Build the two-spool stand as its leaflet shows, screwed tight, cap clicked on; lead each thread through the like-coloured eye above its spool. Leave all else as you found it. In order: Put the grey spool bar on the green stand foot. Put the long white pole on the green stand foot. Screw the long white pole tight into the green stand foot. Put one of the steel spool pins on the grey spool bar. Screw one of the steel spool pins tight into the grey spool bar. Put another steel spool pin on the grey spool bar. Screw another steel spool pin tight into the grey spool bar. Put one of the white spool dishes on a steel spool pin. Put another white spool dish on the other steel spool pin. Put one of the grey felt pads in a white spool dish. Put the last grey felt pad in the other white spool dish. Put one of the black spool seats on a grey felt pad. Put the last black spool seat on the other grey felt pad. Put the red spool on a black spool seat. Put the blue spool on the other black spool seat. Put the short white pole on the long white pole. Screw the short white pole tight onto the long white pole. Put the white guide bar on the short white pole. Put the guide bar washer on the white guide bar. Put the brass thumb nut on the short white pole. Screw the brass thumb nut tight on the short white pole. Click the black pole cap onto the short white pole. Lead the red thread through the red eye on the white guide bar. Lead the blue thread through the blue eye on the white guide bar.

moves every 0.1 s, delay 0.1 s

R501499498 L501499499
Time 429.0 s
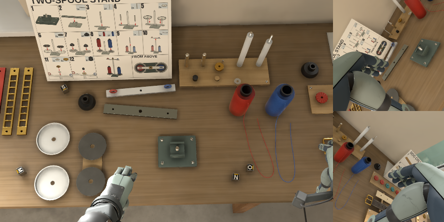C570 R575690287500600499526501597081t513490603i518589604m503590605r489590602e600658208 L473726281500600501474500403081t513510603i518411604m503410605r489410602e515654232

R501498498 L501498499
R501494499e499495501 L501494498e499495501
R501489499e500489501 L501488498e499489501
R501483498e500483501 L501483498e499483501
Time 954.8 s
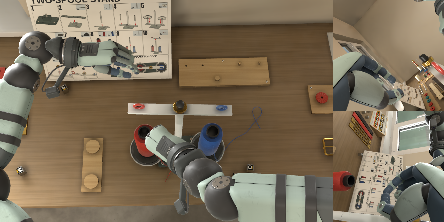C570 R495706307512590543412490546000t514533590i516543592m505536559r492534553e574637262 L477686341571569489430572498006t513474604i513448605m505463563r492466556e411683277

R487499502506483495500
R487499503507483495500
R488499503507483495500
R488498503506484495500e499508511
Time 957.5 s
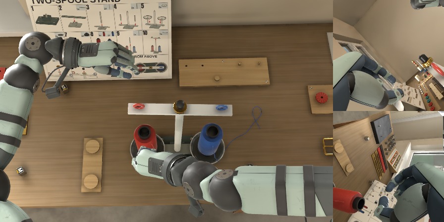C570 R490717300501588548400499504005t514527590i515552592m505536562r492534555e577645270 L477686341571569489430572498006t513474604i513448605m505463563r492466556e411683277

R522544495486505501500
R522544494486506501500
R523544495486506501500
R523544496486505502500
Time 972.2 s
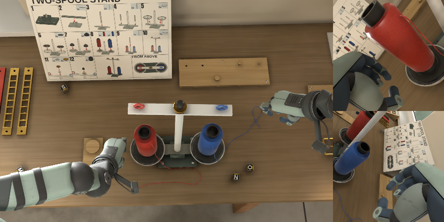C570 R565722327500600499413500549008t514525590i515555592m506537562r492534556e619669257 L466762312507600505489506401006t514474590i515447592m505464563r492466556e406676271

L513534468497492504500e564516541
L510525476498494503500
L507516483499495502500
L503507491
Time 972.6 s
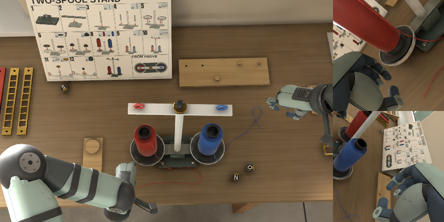C570 R567721329500600499412500548008t514525590i515555592m506537562r492534556e618668257 L471776299501600502501502400006t514474590i515447592m505464563r492466556e430681287

hold
L499500499
hold
hold
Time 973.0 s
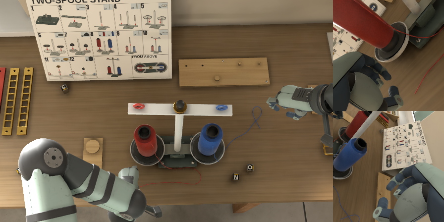C570 R567721329500600499412500548008t514525590i515555592m506537562r492534556e618668257 L472778297500600502503502400006t514474590i515447592m505464563r492466556e437683289

hold
R499499499 L499500498
R498499499 L498500498
hold
L499500499
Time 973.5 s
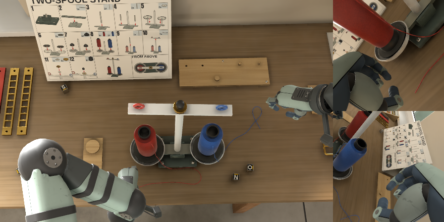C570 R567721329500600499412500548008t514525590i515555592m506537562r492534556e618668257 L472779297499600501503501400006t514474590i515447592m505464563r492466556e436683289

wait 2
Rt500499501i499501501
Rt500494507i498508508
Rt501482514i498520513
Rt500473513i499529510
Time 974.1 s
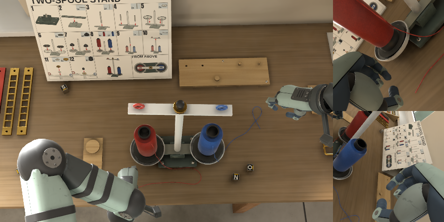C570 R567721329500600499412500548014t514522594i513560597m506537562r492534556e618668257 L472779297500600501503501400006t514474590i515447592m505464563r492466556e436683289

Rt498472507i500524504
Rt499481501i501512500
Rt498490498
Ri500502500
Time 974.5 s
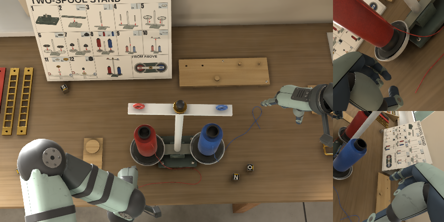C570 R567721329500600499412500548058t513491604i513587605m506537562r492534556e618668257 L472779297500600501503501400006t514474590i515447592m505464563r492466556e436683289

hold
Rt500499500
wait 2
L501502499500497500500
L503506499499494500500e523501505
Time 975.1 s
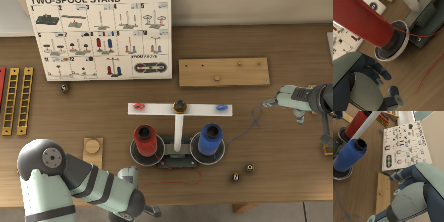C570 R567721329500600499412500548060t513489603i513587604m506537562r492534556e618668257 L472779297500600501503501400006t514474590i515447592m505464563r492466556e436683289

L506510499499490500500e539500506
L509513500500487500500e547504506
L510514500501486500500e550507503
L510515499501486500500e546507500
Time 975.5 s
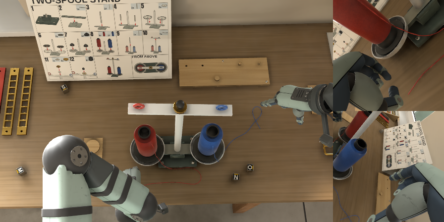C570 R567721329500600499412500548060t513489603i513587604m506537562r492534556e618668257 L474783298500600501517501401006t514474590i515447592m505464563r492466556e451684292

L507516499500489500500e535508498
L504516499500493500500
L501515499500496500500
L499514499
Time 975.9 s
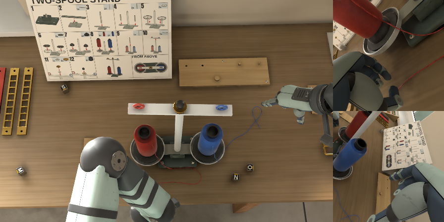C570 R567721329500600499412500548060t513489603i513587604m506537562r492534556e618668257 L478790298500600501533501406006t514474590i515447592m505464563r492466556e466689292

L500508499
L500502499
hold
hold
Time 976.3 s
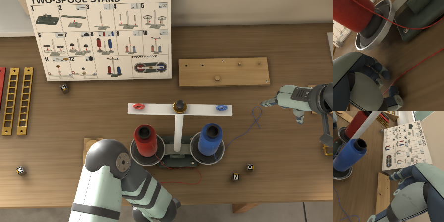C570 R567721329500600499412500548060t513489603i513587604m506537562r492534556e618668257 L478793298500600501534501406006t514474590i515447592m505464563r492466556e467691292

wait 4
L499499500
hold
hold
hold
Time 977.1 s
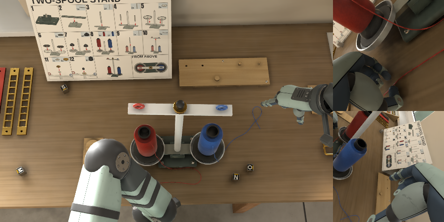C570 R567721329500600499412500548060t513489603i513587604m506537562r492534556e618668257 L478793298500600501533501406006t514474590i515447592m505464563r492466556e466691292

L499500499
L499501498
L499502498
L500502499
L500502499
L499502499
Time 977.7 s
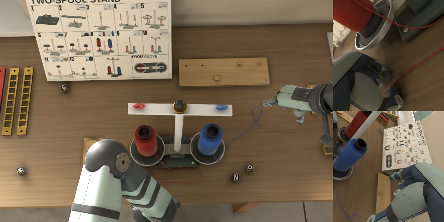C570 R567721329500600499412500548060t513489603i513587604m506537562r492534556e618668257 L478794298500600501533501406006t514474590i515447592m505464563r492466556e467691292

L499499499
hold
hold
hold
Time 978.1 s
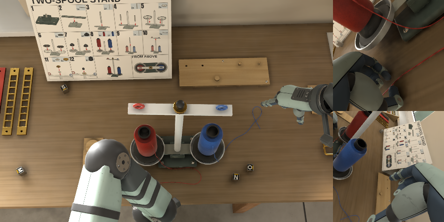C570 R567721329500600499412500548060t513489603i513587604m506537562r492534556e618668257 L478794298500600501533501406006t514474590i515447592m505464563r492466556e467691292

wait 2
Li500501500
Lt500496500i500504500
Li500505500
Lt500496500i500505500
Lt500497500i500505500
Li500505500
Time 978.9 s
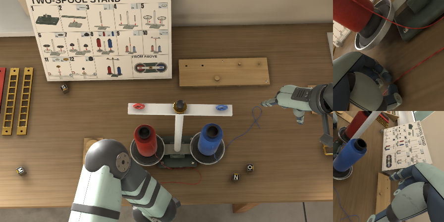C570 R567721329500600499412500548060t513489603i513587604m506537562r492534556e618668257 L478794298500600501533501406000t514470590i515452592m505464563r492466556e467691292

Lt500497500i501505500
L500500499t500497500
L500501499t500496500
L499502498t500496500
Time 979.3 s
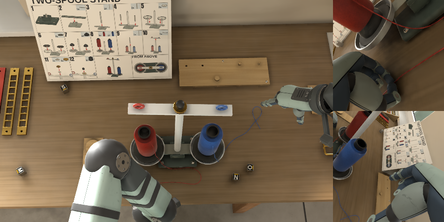C570 R567721329500600499412500548060t513489603i513587604m506537562r492534556e618668257 L478794298500600501533501406000t514467591i516457592m505464563r492466556e467691292

L499502498t500499499i500502499m500500499r500500499
Lt501498498i501504498m500500498r500500498
Lm500500497r500500497
Li500504498m500500497
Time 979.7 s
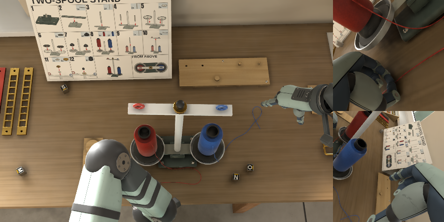C570 R567721329500600499412500548060t513489603i513587604m506537562r492534556e618668257 L478794298499600501533501406000t515467590i517458591m505464561r492466554e467692292

Lm500500497r500500498
Lm500500497r500500498
Lr500500498
L499499499m500500498r500499498
L499498499i500502499
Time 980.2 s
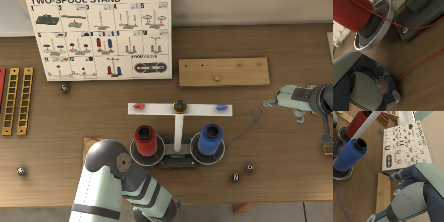C570 R567721329500600499412500548060t513489603i513587604m506537562r492534556e618668257 L478794298500600501533501406000t514467590i516458591m505463557r492466551e467692292

L499496499t500498499
L500493498m500500501
L500491498i500502499r500500501
L500487499m500500502
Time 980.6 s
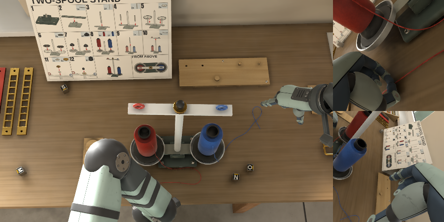C570 R567721329500600499412500548060t513489603i513587604m506537562r492534556e618668257 L478793298500600501533501406000t514467590i516458591m505463556r492465550e467690292

L499481499r500500502e501480497
L499480499e506475495
L499483499i500501499m500500501e507478494
L499490499e501488497
